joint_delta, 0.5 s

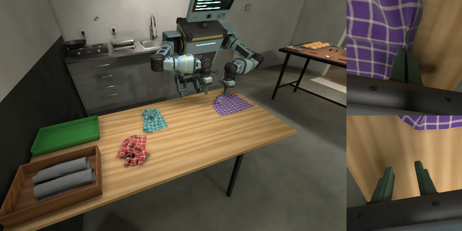R joints 109 41 -91 116 -96 84 -14, 435 -147 105, 1 5 -100, 100 0 1, 35. L joints 87 26 -81 111 -114 92 -8, 410 60 27, 0 -5 -100, -100 0 0, 2. Torso joints 424. Base. Camera 1365 -726 681, -76 27 -59, 36 93 -4

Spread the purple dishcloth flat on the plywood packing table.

L491513495531493502517499
